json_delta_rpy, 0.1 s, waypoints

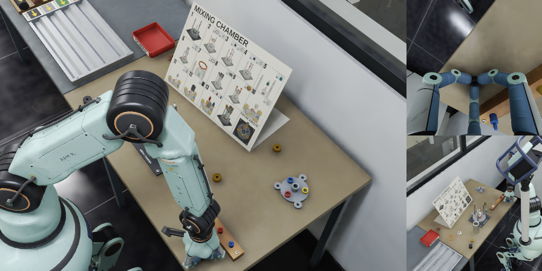R 262 -262 2, 0 0 -100, 98 21 0, 13, tips 0 -14 133, 13 8 133, -12 7 133. Base. Camera -9 -684 1235, 33 49 -81, 82 -57 -1

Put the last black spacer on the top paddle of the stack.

{"arm": {"position": {"x": 0.0, "y": 0.0, "z": 8.0}, "rotation": {"roll": 0.1, "pitch": 0.2, "yaw": 0.6}, "grip": 0.00, "thumb": {"thumb_x": 0.0, "thumb_y": 0.5, "thumb_z": -1.5}, "index": {"index_x": -3.1, "index_y": -2.2, "index_z": -2.8}, "middle": {"middle_x": 2.5, "middle_y": -1.5, "middle_z": -2.5}}, "base": {"forward": 0.4, "left": 0.7, "turn_left": 0.0}}
